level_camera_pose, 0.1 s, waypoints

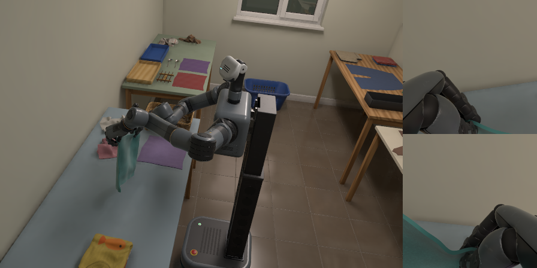R -270 1015 1416, -32 92 -25, -85 -15 51, 0, tips 16 37 124, 24 52 125, 6 50 125, -13 47 121. L -317 922 1236, -3 92 38, 98 -5 19, 0, tips 12 -37 123, 23 -47 124, 6 -52 126, -13 -48 121. Base. Camera 2098, 5 57 82, 100 -9 0
R433754604468592475415485551000t500500500i500500500m500500500r500500500 L421731559497592538598495519000t500500500i500500500m500500500r500500500 B500500500

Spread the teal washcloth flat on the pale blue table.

R434753606480597483409488539000t505534484i498481491m500489494r500502500 L423737557501589547600496507000t509469486i498517492m500513494r499499500
